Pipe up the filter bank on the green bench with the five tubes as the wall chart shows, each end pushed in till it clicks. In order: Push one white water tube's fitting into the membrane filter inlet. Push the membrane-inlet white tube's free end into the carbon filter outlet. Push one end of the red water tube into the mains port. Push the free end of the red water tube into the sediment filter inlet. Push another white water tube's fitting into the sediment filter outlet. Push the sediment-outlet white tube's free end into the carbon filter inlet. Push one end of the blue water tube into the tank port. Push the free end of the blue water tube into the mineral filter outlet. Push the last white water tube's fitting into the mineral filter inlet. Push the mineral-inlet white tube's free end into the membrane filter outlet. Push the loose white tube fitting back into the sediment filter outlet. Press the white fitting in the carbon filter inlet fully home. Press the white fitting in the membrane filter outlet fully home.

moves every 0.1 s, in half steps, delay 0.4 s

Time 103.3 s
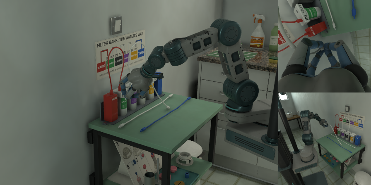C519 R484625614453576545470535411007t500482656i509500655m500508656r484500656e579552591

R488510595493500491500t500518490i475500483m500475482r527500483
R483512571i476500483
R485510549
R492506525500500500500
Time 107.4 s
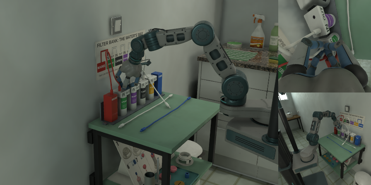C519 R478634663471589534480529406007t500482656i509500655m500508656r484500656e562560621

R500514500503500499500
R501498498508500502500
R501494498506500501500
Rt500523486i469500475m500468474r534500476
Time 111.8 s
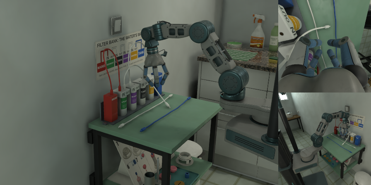C519 R520638688517598492503491400031t500475658i525500657m500525658r475500658e567563650

Re500506507
hold
hold
hold
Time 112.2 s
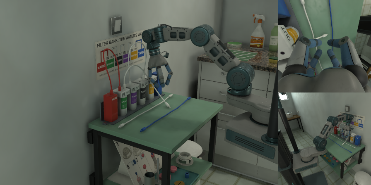C519 R526641695525596485505483402031t500475658i525500657m500525658r475500658e570570667

R500500500
hold
hold
hold
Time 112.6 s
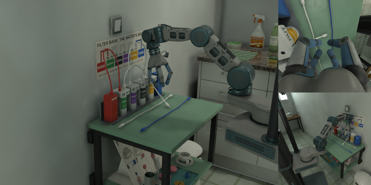C519 R526640694525596485505483402031t500475658i525500657m500525658r475500658e570571667

R501512498e475492471
R505524499499502502500e444496446
R506530490e442510437
R514534488e462516447
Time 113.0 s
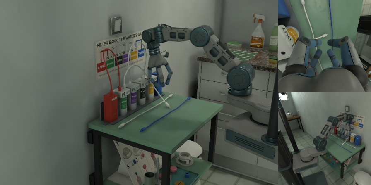C519 R526640694525596485505483402031t500475658i525500657m500525658r475500658e570571667

R518534492502500501500e478518459
R515536495e488522465
R515548490502500501500e493532465
R521562492501500503500e503542467
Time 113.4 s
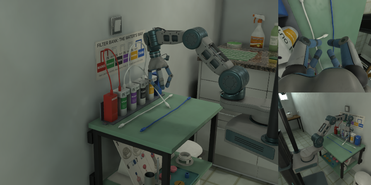C519 R526645694523596483504482402031t500475658i525500657m500525658r475500658e561572659

R522564490e508542475
R517554491e511528481
R510540494e509516489
R506530494e507510492
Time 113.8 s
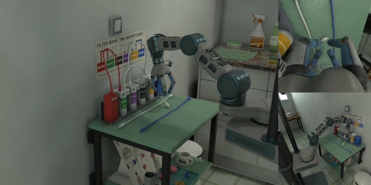C519 R530654693522596483504482402031t500475658i525500657m500525658r475500658e558578651

R505518496499500502500e508506498
Re506502501
hold
hold
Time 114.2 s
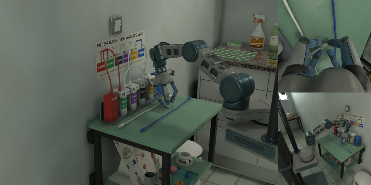C519 R533665691521596483504482402031t500475658i525500657m500525658r475500658e560585647

hold
Rt500501500i499500500m500498500r502500500
R497500501t500505500i495500500m500494500r506500500
R497500501500502500500
R498500499t500505500i495500500m500494500r506500500
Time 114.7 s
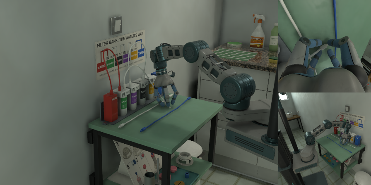C519 R534667691521596482505481402031t500475658i525500657m500525658r475500658e561585646

R500500500t500505500i495500500m500494500r506500500
Rt500505500i495500500m500494500r506500500
Rt500501500i495500500m500494500r501500500
R500500500i495500500m500494500
Rt500506497i492500496m500491495r510500495
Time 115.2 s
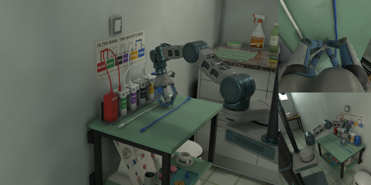C519 R533667690521596482504481402021t500480658i521500658m500520658r480500658e561586647

Rt500517491i478500487m500477486r526500486
Rt500522487i471500480m500471479r532500480
Rr529500481
Rt500520489r529500481
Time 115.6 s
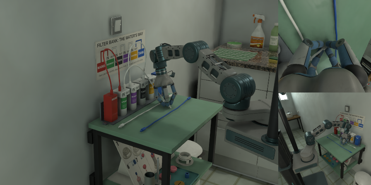C519 R533667690521596482504481402014t500482658i517500658m500515659r482500658e561586647

Rt500520489m500471480r530500480
Rt500520488i472500480m500471479
Rt500521488i471499480m500470478r531500479
Rt500522487i470499479
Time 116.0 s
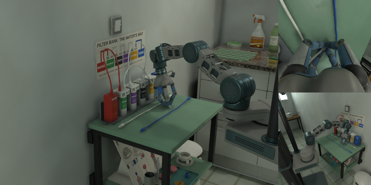C519 R533667690521596482504481402009t500485657i515500657m500513657r485500657e561586647

R500498500i469499478m500468477r533499477
R500484500502498504500t500523486i469499477m500468476e510478494
R500464500505498508500i468499477m500467475r534499476e519464488
R499440497506496513500t500524485i466499475m500465473r536499474
R492424498508494518500t500526483i464499472m500463470r538499471
R481412496512492526500i464499472r538499471
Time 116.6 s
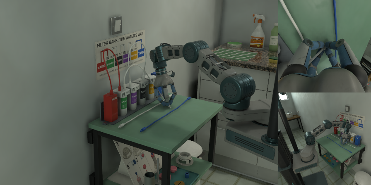C519 R533666690520596482504481402009t500485657i514500657m500512657r486500657e561585647

R471408494517490534500i464499472r538499471
R462412489521488538500i464499472r538499471
R456420488522488541500
R451426489523488539500
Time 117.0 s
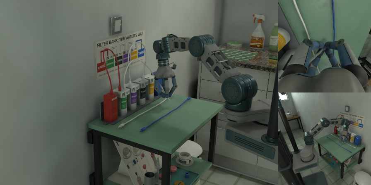C519 R531653690510599489509488401008t500485656i514500656m500512657r486500657e567577642

R449432493524488538500i464499472r538499471
R441452497522490534500i464499472r538499471
R436476506517492526500i464499472r538499471
R444498511512496519500i464499472r538499471
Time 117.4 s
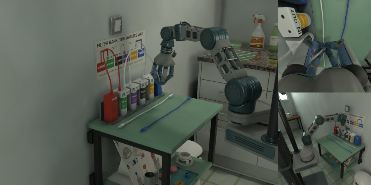C519 R522634689482598505519509402008t500485656i514500656m500512657r486500657e577567631

R459508510507498511500i464499472r538499471
R478506506i464498472r538499471
Ri464498472r538499471
Ri464498472r538498471
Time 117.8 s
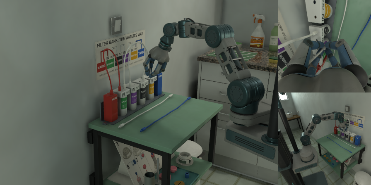C519 R508625689461590517522527406008t500485656i514500656m500512657r486500657e581563624

Ri464498472r538498471
Ri464498472r538498471
Ri464498472r538498471
R499500502i464498472r538498471
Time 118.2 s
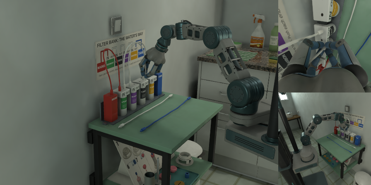C519 R504626690458589519521530407008t500485656i514500656m500512657r486500657e579564625

R487502506i464498472r538498471
R476504513t500525484i464498472r538498471
R465506519i464498471m500463469r538498470
R465508519499500497500
R477510512
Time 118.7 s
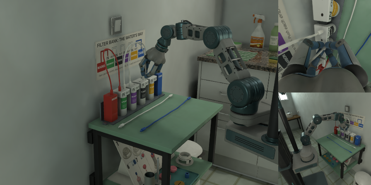C519 R504626690457589519521530407008t500485656i514500656m500512657r486500657e579564625

R490514506
R499514502
R502514501e501510498
R500514500
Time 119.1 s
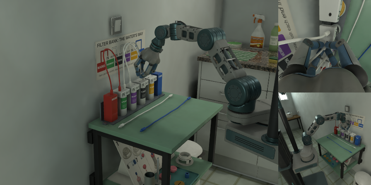C519 R497628694459589518522529407008t500485656i514500656m500512657r486500657e574567630

R502516501
R502514501
Rt500526483m500463470
hold
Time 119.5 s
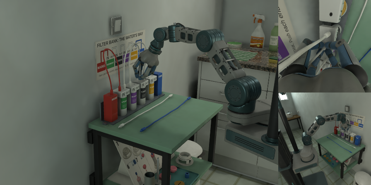C519 R496630694458589519521530407008t500485656i514500656m500512657r486500657e573569631

hold
R502508501
R502514501
R502520501
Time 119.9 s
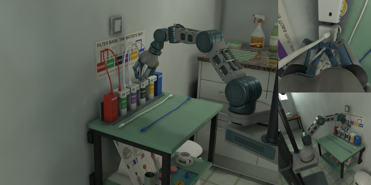C519 R496631694458589519521530407008t500485656i513500656m500512657r486500657e573570631

R502526501498500499500
R500530500
R500532500496500495500
R499530502495500492500
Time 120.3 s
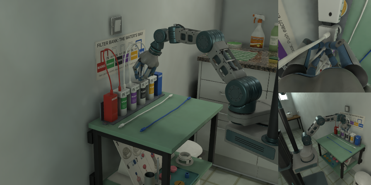C519 R496632694458589519521530407008t500485656i513500656m500512657r486500657e573570631

R499526502495500492500
R499526502495500492500
hold
hold
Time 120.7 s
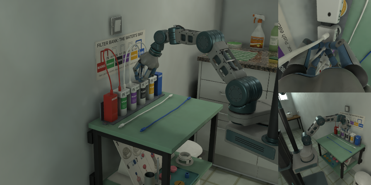C519 R496633694458589519522530407008t500485656i513500656m500512657r486500657e573570631

R500528500496500495500
R499530502493500489500
R497532501490500482500
R497534501
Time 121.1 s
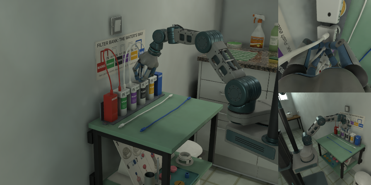C519 R496633694460590518523528407008t500485656i513500656m500512657r486500657e572571632

R500530500
R500514500501500503500
R503496499504500509500
R503494499
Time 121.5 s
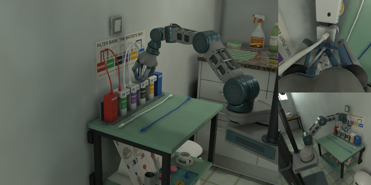C519 R496633694466593515524524406007t500485656i513500656m500512656r487500656e569572635

R500494500501500503500
R500494500
hold
hold
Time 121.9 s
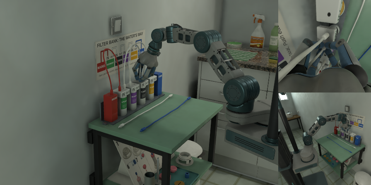C519 R496633694462591516523526406007t500485656i513500656m500512656r487500656e571571634

R500500500
hold
hold
hold
hold
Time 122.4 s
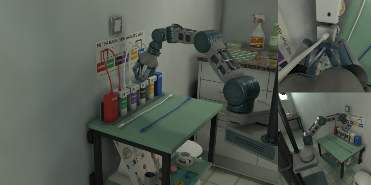C519 R496633694462591516523526406007t500485656i513500656m500512656r487500656e571570633

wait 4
Rt500524485i466500475m500465473r536500473
R500496500t500514492i480500486m500479485r522500485
Rt500498499i500500498m500501497r500500497
R500496500t500490502i511500502m500513501r489500501
Rt500489501i512500502m500514501r488500501
Rt500491502i512500502m500514502r488500502
Rt500497500i505500501m500506501r495500501
Rm500501500
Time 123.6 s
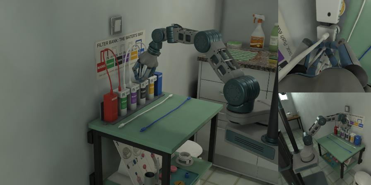C519 R496633694462591516523526406011t500483656i515500656m500513656r485500656e571570633

Rt500501500m500499500r501500500
Ri503500501
R503498499
R508490495
R521478489
R541468478i500500501
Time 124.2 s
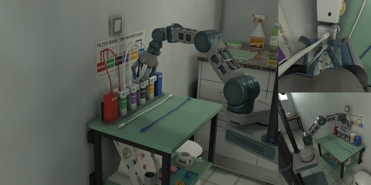C519 R496632694461591516523526406032t500474657i524500657m500526657r474500657e571570633

R559464472498510499500i499500500
R573472476493530500500
R573486487487550499500
R559502503484564500500
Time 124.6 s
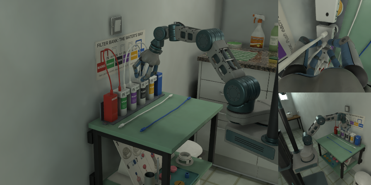C519 R500629693461591516523526406032t500475658i526500658m500525657r475500657e573568632

R547514511483572501500
R541518513485574502500
R542516516488576505500
R540516515491576504500e499504486
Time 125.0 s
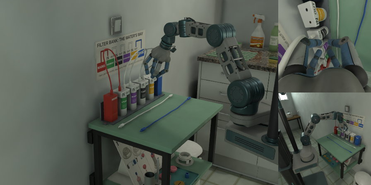C519 R514625689466592520496520402032t500475658i526500658m500525657r475500657e582561622

R541518513492574505500e498506487
R541518513495574509500e500504488
R540518515497576510500e499502490
R542518516498576511500e497504493
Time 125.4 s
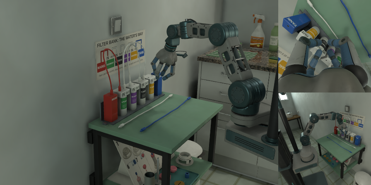C519 R524628692476593526443508418032t500475658i526500658m500525657r475500657e584560618

R540518515500574512500e501504494
R541518513502574513500e499506495
R541518513503574514500e499506495
R542518516507574516500e501508494
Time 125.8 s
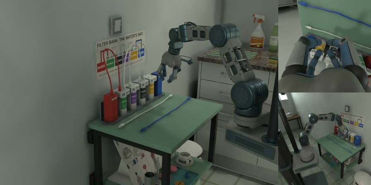C519 R533632695486593533408500462032t500475658i526500658m500525657r475500657e584560616

R543518514509574517500
R543518514510572518500
R540520515511572521500
R541518513514572523500
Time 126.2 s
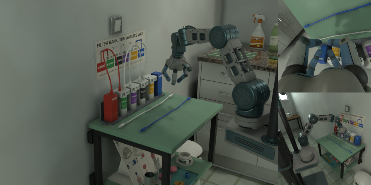C519 R543636699497592540402489517032t500475658i526500658m500525657r475500657e584562615

R541516513517570522500
R537516513516564521500
R531514511515554518500e500518500
R525510508512540514500e499512502
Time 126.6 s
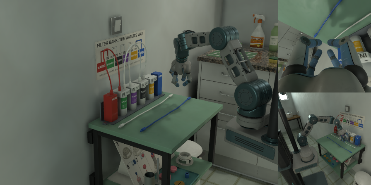C519 R552640702507589546428473564032t500475658i526500658m500525657r475500657e584563615

R517506503508526510500e500506500
R507504504
R502500501502502501500
R500500500
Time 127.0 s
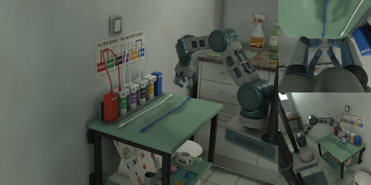C519 R560643704516585551468456584032t500475658i526500658m500525657r475500657e584566615

hold
hold
R501514505t500505500i495500500m500491500r505500500
R502532513m500490500
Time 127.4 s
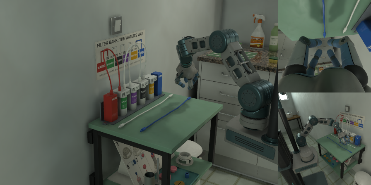C519 R562644705517584552476453585032t500475658i526500658m500525657r475500657e584566615

R503552523498502499500t500505500i495500500m500496500r505500500
R505564531t500505500i494500500m500496500r505500500
R507568535t500505500i495500500r505500500
R508562533500500500500t500503499i495500498m500495498r505500498
R507550527t500511494i484500491m500483491r516500491
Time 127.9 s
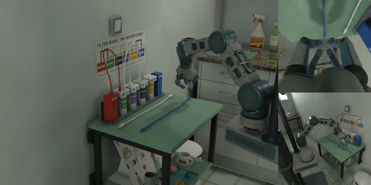C519 R562647706517584552476453585023t500478658i523500658m500520657r478500657e583568616

R507536523t500504498i493500497m500494497r506500497
R514520527497500501500t500508496i487500494m500489494r512500494
R521510536493498503500t500506497i489500495m500490495r511500495e508510533
R524506542488498505500t500501500i497500499m500498499r502500499e514510539
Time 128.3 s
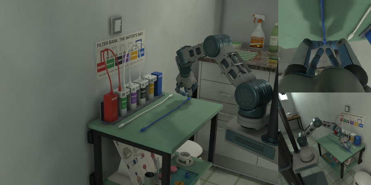C519 R563661713519584551477454586013t500484657i517500657m500516657r483500657e580574625

R527502544485498505500m500499500r501500500e515510546
R529502545483498506500t500501500m500497499r502500499
R527508544481498505500t500501500i498500499m500498500r502500500
R527512544m500498499r502500499
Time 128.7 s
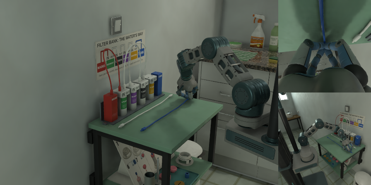C519 R566667720518586549477456587002t500489655i511500655m500510654r489500654e580577631

R527520544495498501500i497500499m500497499r503500499
R527526541i499500500m500499500r501500500
R524528538499500502500t500500501
R519528530
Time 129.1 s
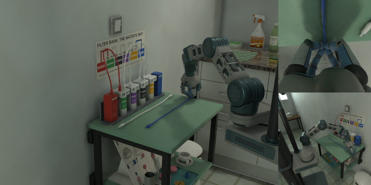C519 R572668729514592538477466591004t500488655i511500655m500511655r488500655e582579642

R515522525499500502500t500501500
R508514514
Ri499500500m500499500r501500500
Rt500500499m500500501r500500501
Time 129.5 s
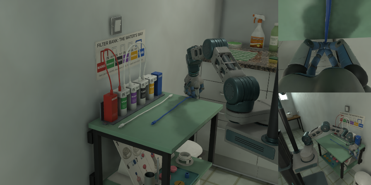C519 R578673738513593535477469592005t500487656i512500656m500512656r488500656e584583652

R501500498t500499500i500500501m500501500
Rt500497501i503500501m500504501r497500501
Rt500493501i507500501m500507501r493500501
Rt500489501i512500501m500512501r488500501
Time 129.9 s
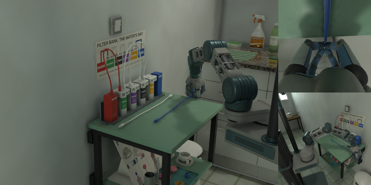C519 R580676741513593534477469592005t500487657i512500656m500512656r487500656e585585655

Rr490500500
Ri507500500
Rt500497500
hold
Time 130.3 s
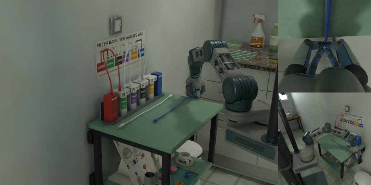C519 R580676741513593534477469592012t500484657i515500657m500515657r485500657e585585655

hold
hold
hold
R501506503499502502500
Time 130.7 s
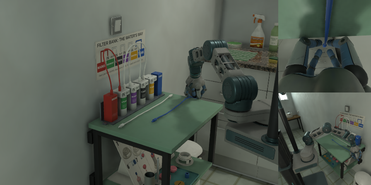C519 R580676741513593534477469592030t500476658i525500658m500525658r475500657e585585655

R505510508498504503500
R507514509495506504500
R505516508495506504500
R501512505499504502500
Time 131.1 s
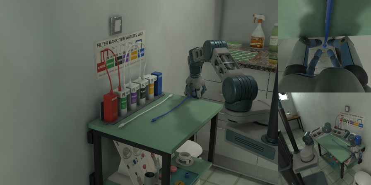C519 R580676741513593534477469592031t500475657i525500657m500525658r475500657e585585655

hold
hold
hold
hold
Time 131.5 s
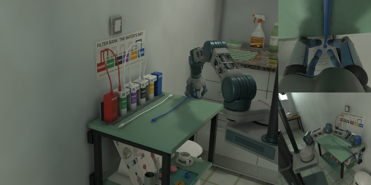C519 R581679743511595530481472594031t500475657i525500657m500525658r475500657e585587659

R499494502503502499500t500505500i495500500m500494500r504500500
R499490502504504500500
R499492502t500505500i495500500r504500500
Rt500505500i495500500m500494500r505500500
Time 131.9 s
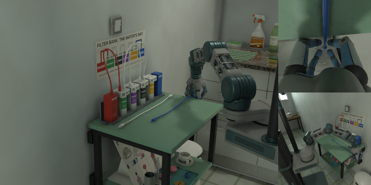C519 R581679743512594531482472594031t500475657i525500657m500525658r475500657e585587659

Rt500505500i495500500m500494500
Rt500505500i495500500m500494500r505500500
Rt500499500i500500499m500494500r505500500
R502500501m500499499r505500500
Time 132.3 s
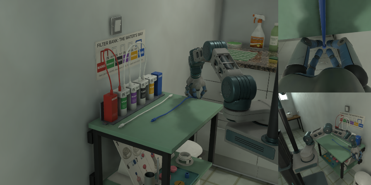C519 R581678743512594532483470594022t500479658i521500657m500520658r478500657e585587658

Ri502500499r505500500
Ri501500500r502500500
Rt500512495i484500493m500483492r514500492
Rt500522488i469500482m500468480r527500481
